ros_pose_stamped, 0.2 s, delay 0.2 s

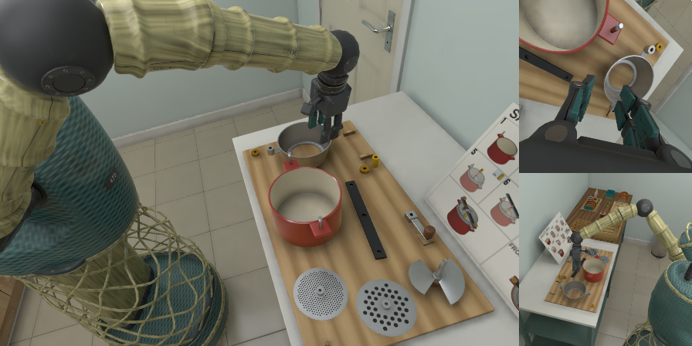R 746 155 198, -13 20 -97, -52 82 24, 45. Camera 758 -513 747, -21 67 -72, 98 13 -16
pose: {position: {x: 0.7464, y: 0.1549, z: 0.1982}, orientation: {x: 0.278, y: -0.953, z: -0.116, w: 0.033}}
gripper: {position: 0.0451}

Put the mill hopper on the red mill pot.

pose: {position: {x: 0.7409, y: 0.1684, z: 0.1366}, orientation: {x: 0.283, y: -0.951, z: -0.119, w: 0.032}}
